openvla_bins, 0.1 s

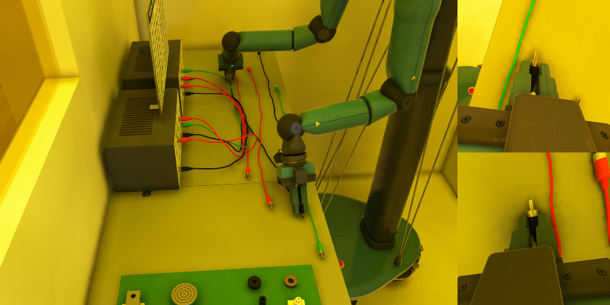R 2 -314 1799, -4 37 93, 99 -9 8, 12. L 194 152 1211, 13 98 16, -97 16 -17, 12. Base. Camera 895, -2 -78 -62

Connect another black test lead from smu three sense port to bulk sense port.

128 126 125 128 125 126 17 128 124 126 128 131 131 17 128 128 128
